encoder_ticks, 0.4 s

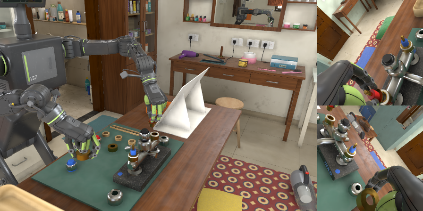R joints 73 55 -65 93 78 -63 4, 566 -255 189, 1 1 -100, 86 52 1, 36, tips 14 21 124, 24 73 125, 6 72 125, -10 43 56, -22 42 51. L joints 96 27 -99 74 86 -50 18, 629 75 190, -1 -1 -100, -84 54 1, 13, tips 14 -32 124, 23 -60 125, 6 -60 124, -10 -42 56, -22 -42 51. Torso joints 445. Base. Camera 1076 -746 652, -42 82 -40, 88 47 3
2877,2675,1305,3101,2939,1330,2089,36,14,21,124,24,73,125,6,72,125,-10,43,56,-22,42,51,3135,2351,925,2884,3031,1481,2254,13,14,-32,124,23,-60,125,6,-60,124,-10,-42,56,-22,-42,51,445,0,0,2048

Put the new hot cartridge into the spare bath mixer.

2877,2676,1305,3103,2939,1329,2090,21,17,50,115,22,58,122,6,59,120,-11,42,56,-22,42,51,3111,2322,927,2827,3034,1496,2223,0,16,-48,119,23,-52,123,6,-54,122,-10,-42,56,-21,-42,51,445,0,0,2048
